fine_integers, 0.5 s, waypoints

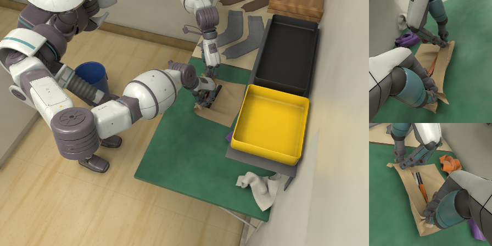R 717 8 862, -7 -4 -100, 74 66 -8, 0, tips 19 52 153, 31 62 155, 3 60 154. L 705 168 866, -4 5 -100, -62 78 7, 0, tips 21 -47 154, 31 -64 155, 8 -62 155. Base. Camera 931 -805 1918, -19 53 -83, 95 32 -1
71715,792,86173,-12669,-28268,1034,0,1872,5223,15322,3061,6192,15475,332,6007,15448,70533,16769,86586,10340,-29387,-1010,0,2120,-4748,15396,3057,-6386,15526,770,-6221,15542,0,0,0

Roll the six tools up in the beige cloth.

71839,402,86074,-12697,-28292,1162,0,2579,8824,13535,2803,3673,14229,663,4911,14743,70940,16826,86586,10463,-29372,-1155,0,2642,-8638,13571,2802,-3692,14195,668,-4866,14700,16,10,3
